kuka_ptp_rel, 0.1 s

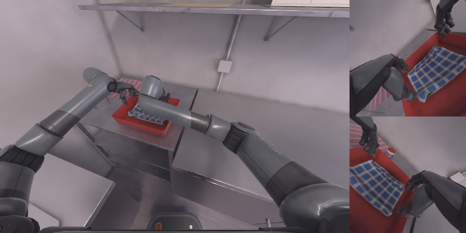R joints 63 14 -57 87 20 -96 79, 623 79 142, 7 -2 -100, 98 -18 8, 60, tips 17 9 124, 27 85 125, 6 85 125, -16 85 121. L joints 40 56 -28 96 61 -64 9, 678 261 139, 7 -2 -100, -90 43 -7, 60, tips 16 -8 124, 27 -85 125, 6 -85 125, -16 -85 121. Torso joints 672. Base. Head 0 46. Camera 131 0 558, 70 0 -72, 0 -100 0

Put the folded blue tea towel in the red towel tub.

R: PTP_REL {A1 -0.55, A2 1.38, A3 0.59, A4 2.63, A5 -0.21, A6 -1.04, A7 -0.51}
R: GRIP(67.6)
R: SET_thumb({thumb_x 0.0, thumb_y -2.2, thumb_z 0.0})
R: SET_index({index_x 0.1, index_y 2.3, index_z 0.0})
R: SET_middle({middle_x 0.0, middle_y 2.2, middle_z 0.0})
R: SET_ring({ring_x -0.1, ring_y 2.2, ring_z 0.0})
L: PTP_REL {A1 -0.43, A2 0.72, A3 0.78, A4 1.33, A5 -0.24, A6 -0.29, A7 1.23}
L: GRIP(67.6)
L: SET_thumb({thumb_x 0.0, thumb_y 3.8, thumb_z 0.0})
L: SET_index({index_x 0.1, index_y -2.3, index_z 0.0})
L: SET_middle({middle_x 0.0, middle_y -3.8, middle_z 0.0})
L: SET_ring({ring_x -0.1, ring_y -3.8, ring_z 0.0})
